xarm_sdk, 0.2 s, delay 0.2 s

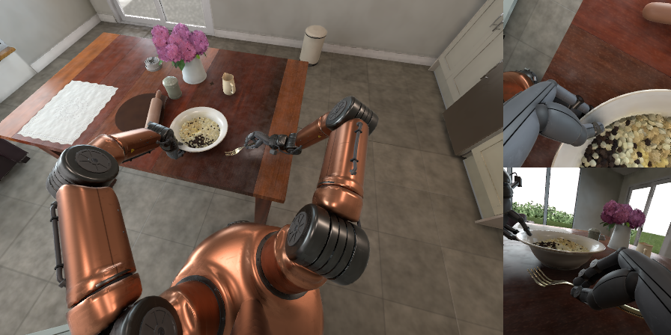R 514 -241 72, 19 73 -66, 93 9 37, 0, tips 14 31 104, 19 43 104, 6 46 106, -9 35 50. L 642 32 70, 57 -53 -63, 30 -57 76, 1, tips 12 -27 104, 17 -40 104, 3 -41 104, -11 -39 102. Camera 39 -29 797, 44 -22 -87, -44 -90 0
right.set_servo_cartesian([514.0, -241.5, 71.6, 150.8, -41.3, 115.7])
right.set_gripper_position(4)
right.move_thumb(13.8, 31.2, 104.1)
right.move_index(19.2, 42.7, 104.4)
right.move_middle(5.6, 45.7, 105.8)
right.move_ring(-8.5, 34.8, 50.1)
left.set_servo_cartesian([641.7, 31.9, 70.1, 129.3, -9.4, 39.2])
left.set_gripper_position(6)
left.move_thumb(12.4, -27.2, 104.0)
left.move_index(17.4, -39.7, 104.4)
left.move_middle(3.3, -40.9, 104.1)
left.move_ring(-11.0, -38.9, 102.5)

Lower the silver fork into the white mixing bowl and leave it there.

right.set_servo_cartesian([520.7, -234.5, 131.7, 151.4, -40.9, 113.3])
right.set_gripper_position(0)
right.move_thumb(12.9, 34.7, 103.0)
right.move_index(19.3, 42.3, 104.5)
right.move_middle(5.4, 42.5, 104.5)
right.move_ring(-8.5, 34.7, 50.3)
left.set_servo_cartesian([641.7, 32.1, 69.8, 129.4, -9.4, 39.2])
left.move_thumb(12.7, -37.2, 101.1)
left.move_index(16.8, -33.8, 101.7)
left.move_middle(3.5, -39.3, 103.3)
left.move_ring(-10.3, -37.3, 101.2)
